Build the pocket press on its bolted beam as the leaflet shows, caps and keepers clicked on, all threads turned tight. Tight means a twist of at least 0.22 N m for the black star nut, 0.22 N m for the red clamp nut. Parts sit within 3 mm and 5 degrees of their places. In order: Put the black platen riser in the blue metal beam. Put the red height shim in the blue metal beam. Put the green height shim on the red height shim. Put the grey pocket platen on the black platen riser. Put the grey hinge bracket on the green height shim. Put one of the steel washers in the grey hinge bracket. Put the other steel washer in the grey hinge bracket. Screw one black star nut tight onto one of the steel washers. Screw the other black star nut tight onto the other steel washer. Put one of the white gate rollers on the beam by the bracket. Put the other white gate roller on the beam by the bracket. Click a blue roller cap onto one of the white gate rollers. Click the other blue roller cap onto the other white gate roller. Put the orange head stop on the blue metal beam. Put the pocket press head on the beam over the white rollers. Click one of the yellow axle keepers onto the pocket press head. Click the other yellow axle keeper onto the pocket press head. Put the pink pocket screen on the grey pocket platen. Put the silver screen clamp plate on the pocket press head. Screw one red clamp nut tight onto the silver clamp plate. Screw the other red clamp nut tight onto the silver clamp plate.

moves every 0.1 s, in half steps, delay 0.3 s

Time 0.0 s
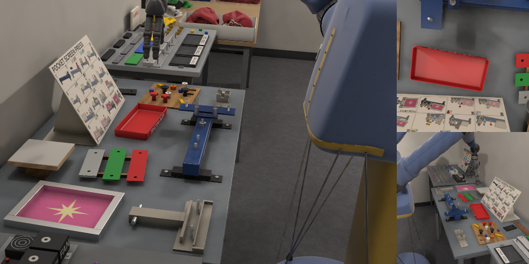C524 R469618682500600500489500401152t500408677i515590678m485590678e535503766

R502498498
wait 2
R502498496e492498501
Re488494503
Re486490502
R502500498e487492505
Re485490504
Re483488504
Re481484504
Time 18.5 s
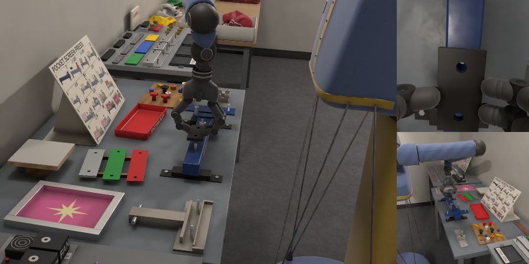C524 R507670626499600500599501486041t500465660i515528659m485528659e488544723

R504524498
R502516496500500502500
R502514498
R502518498
R502528498
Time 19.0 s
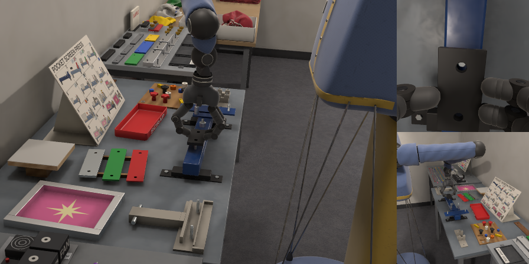C524 R507674626498600501599502487041t500465660i515528659m485528659e488546722

R502534498
R502536498
hold
hold
hold
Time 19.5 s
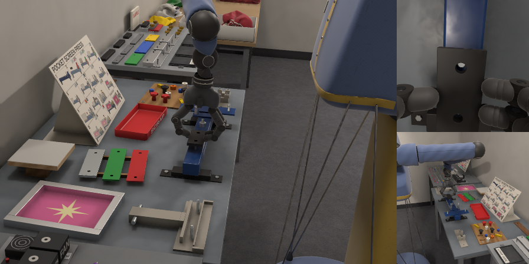C524 R507675626497600501599503487042t500463658i515528657m485528657e488548722

R502522498
R502510498
R502498498
R502486498
R502476498
R504472498e501474506
R504480498e502484500
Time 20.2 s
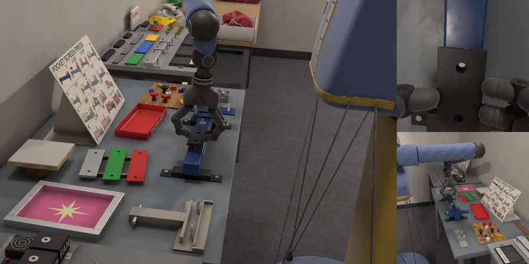C524 R507674626498600501599502487042t500464659i515528658m485528658e488548722

hold
hold
hold
hold
hold
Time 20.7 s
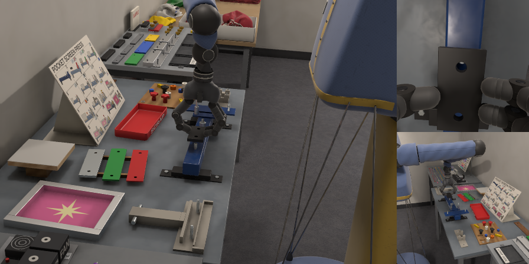C524 R507670626498600501599502487041t500464660i515528659m485528659e488544722

R502508498502500500500
R502518498
R502520498
R502516498
R502514498
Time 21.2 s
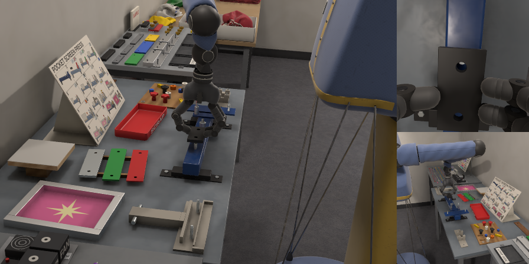C524 R507672626498600501599502487041t500464660i515528659m485528659e488544722

R502518498
R502528498
R502536498
hold
hold
